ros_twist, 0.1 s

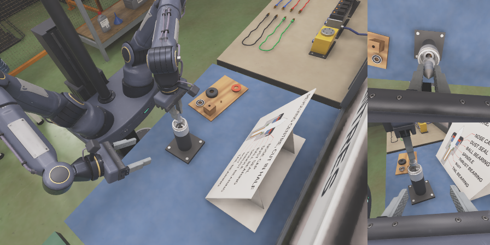R 467 -184 244, 24 86 -45, 96 -27 0, 80. L 462 3 226, 1 0 -100, 0 -100 0, 19. Base. Camera 850 -328 832, -45 41 -79, 79 60 -14

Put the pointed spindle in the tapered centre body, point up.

right_twist: {linear: {x: 0.000, y: 0.000, z: 0.000}, angular: {x: 0.00, y: 0.00, z: 0.00}}
right_gripper: {position: 0.080}
left_twist: {linear: {x: -0.001, y: 0.000, z: -0.080}, angular: {x: 0.00, y: 0.00, z: 0.00}}
left_gripper: {position: 0.010}
cmd_vel: {linear: {x: 0.000, y: 0.000}, angular: {z: 0.00}}
